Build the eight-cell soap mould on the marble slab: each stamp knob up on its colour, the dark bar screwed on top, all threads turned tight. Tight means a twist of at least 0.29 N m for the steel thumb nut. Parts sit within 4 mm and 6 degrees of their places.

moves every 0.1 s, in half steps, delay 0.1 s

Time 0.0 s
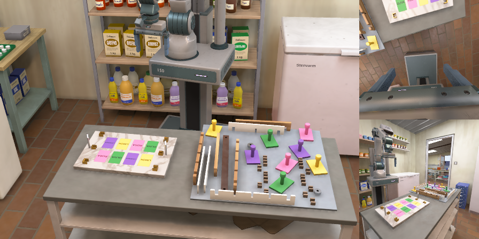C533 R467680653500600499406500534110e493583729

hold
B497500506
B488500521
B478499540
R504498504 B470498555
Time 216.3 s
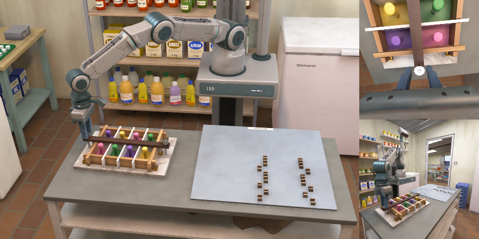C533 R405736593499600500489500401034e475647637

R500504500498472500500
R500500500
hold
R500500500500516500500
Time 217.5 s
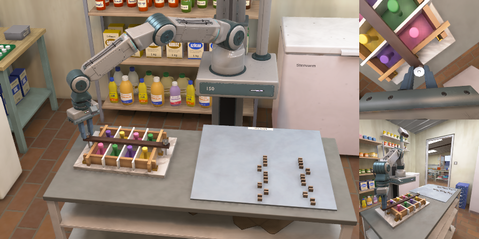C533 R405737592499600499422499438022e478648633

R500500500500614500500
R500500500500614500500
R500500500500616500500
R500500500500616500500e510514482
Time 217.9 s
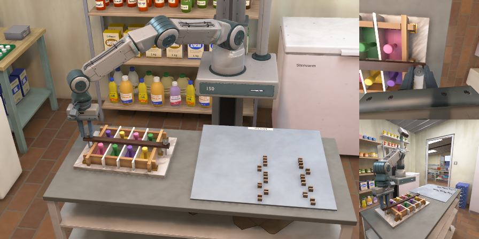C533 R405737592499600500401499514022e480649630

R500500500500614500500
R498500500500614500500
R498500500500614500500
R498500502500614500500
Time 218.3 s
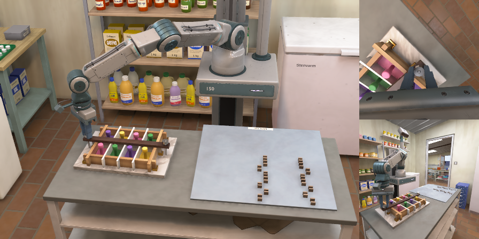C533 R405737592499600500443500582022e482652627

R498500502498614500500
R498500502500616500500
R498500502500616500500e510516486
R498500502500614500500
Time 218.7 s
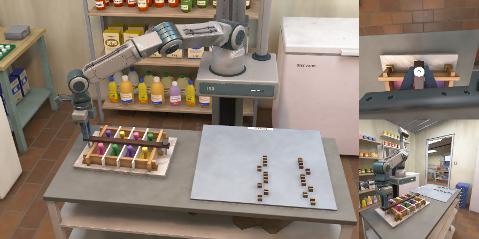C533 R405737592500600500521500598022e483654625

R498500502500614500500
R498500502500614500500
R498500502500614500500
R498500502500616500500
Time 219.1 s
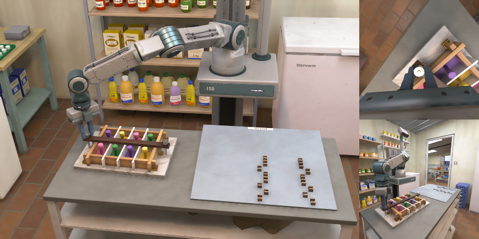C533 R405737592500600499586501552022e485656623

R498500502500616500500
R498500502500604500500e508512492
R498500502500586500500
R498500502500560500500
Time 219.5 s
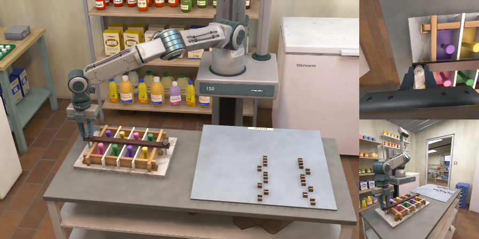C533 R405737592500600499597500475022e486658621

R498500502500530500500
hold
hold
R498500502500498500512
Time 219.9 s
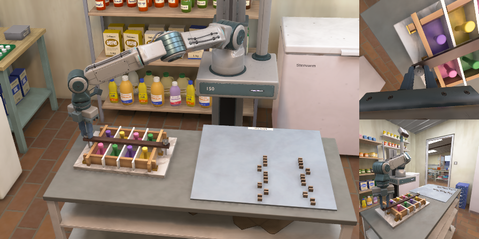C533 R405737592500600499586500450022e486659620

hold
R500500502
R502500500500500500500
R502498500500496500500
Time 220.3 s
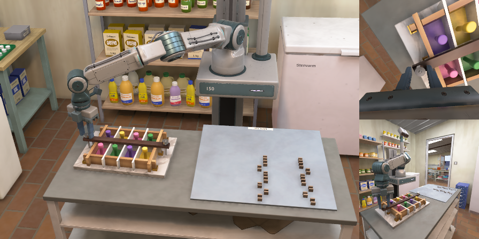C533 R404737593499600499587500450034e486659620

R500492500500474500500
R500486500500446500500
R500488500500416500500
R500496500500396500500
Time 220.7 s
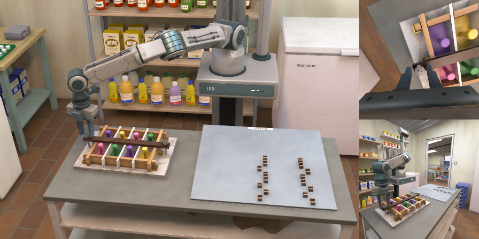C533 R404735593499600499594500467034e486658621

R498500500500388500500e498492508
R498500500500386500500
R500500500500386500500
R500498500500386500500
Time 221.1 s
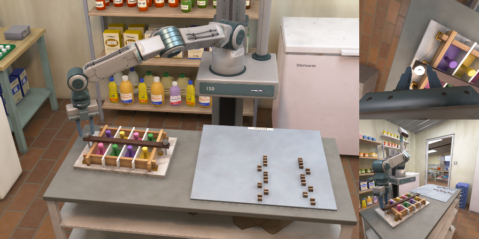C533 R404735592499600499591501542034e485656623

R502498500500386500500
R500500500500386500500e496492508
R500500500500386500500
R502500500500384500500
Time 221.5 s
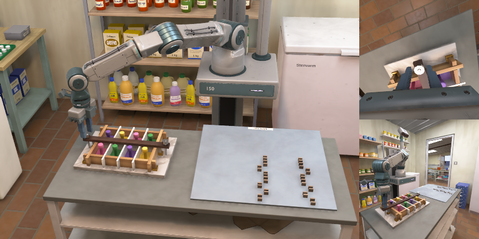C533 R404735592499600499532501595034e483653625

R502500500500384500500
R500500500500386500500
R500500500500386500500
R500500500500386500500e494494508
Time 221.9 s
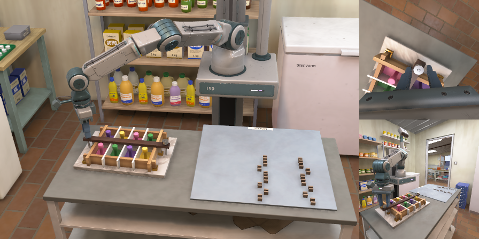C533 R405735592499600499452500588034e482651627

R500498500500386500500
R502500498500386500500
R500498500500386500500
R500500502500386500500
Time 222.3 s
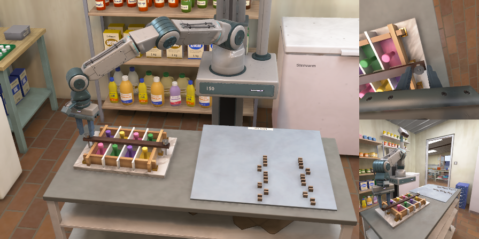C533 R405735592500600499403500525034e480649629

R500500500500384500500
R500500502500384500500
R500500500500386502500
R500502500500386502500e494494512
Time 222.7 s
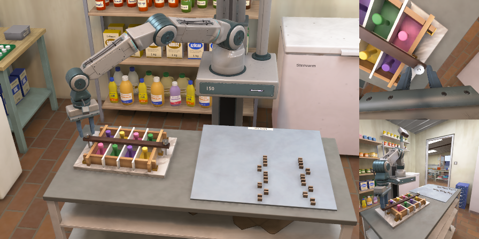C533 R405735592500600500416500446034e478648633

R502504500500386500500
R500506500500388500500
R500506500500404500500
R500506500500426500466
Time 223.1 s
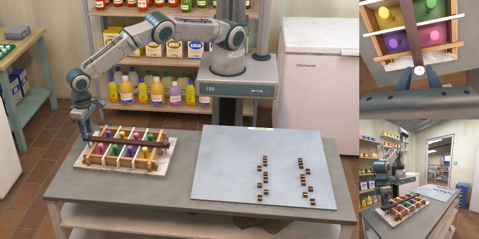C533 R405736592499600500481499402034e476647636

R500504500500458500500
R500502502500484500500
hold
R500502500500504500500
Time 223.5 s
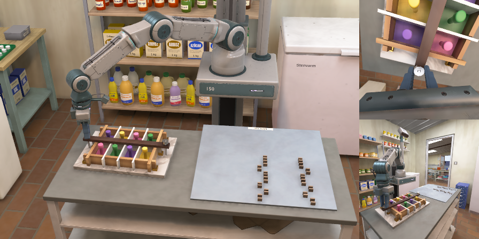C533 R405736592499600499516500401023e474647638

R500502500500528500500
R500502500500556500500
R500502500500584500500
R500502500500604500500e514504480
